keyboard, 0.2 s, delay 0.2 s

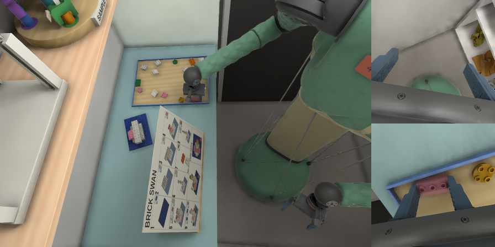R -54 1024 605, 0 100 0, -99 0 11, 46. L 373 1059 -1, -32 86 -39, -78 0 63, 110. Base. Camera 1049, -10 91 41, 99 11 0

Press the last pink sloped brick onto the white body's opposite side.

R> a3 r15 s1 e1 x10
